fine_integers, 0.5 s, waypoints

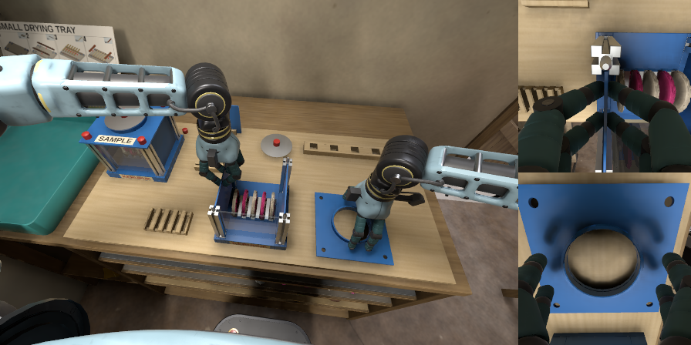R 395 -195 932, -1 0 -100, -100 -1 1, 112, tips 19 -64 131, 19 64 131, -19 64 131, -19 -64 131. L 427 130 1013, -2 1 -100, 1 -100 -1, 0, tips 19 7 130, 19 -5 130, -19 -6 130, -19 7 130. Base. Head 7 54. Camera 127 9 1457, 58 7 -81, 13 -99 0
39477,-19474,93232,22294,-22045,-50,11170,1866,-6402,13134,1857,6394,13110,-1857,6403,13114,-1857,-6386,13117,42736,12983,101270,-31346,-200,242,0,1858,729,12964,1857,-544,13012,-1857,-551,13040,-1857,722,13022,0,0,0,1259,9423

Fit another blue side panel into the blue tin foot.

39476,-19473,93234,22293,-22045,-51,11170,1863,-6398,13138,1857,6471,13133,-1857,6409,13159,-1857,-6339,13099,42729,13016,101018,-31357,-202,221,0,1857,973,12965,1857,-756,13014,-1857,-768,13046,-1857,958,13030,2,-9,0,1265,9422
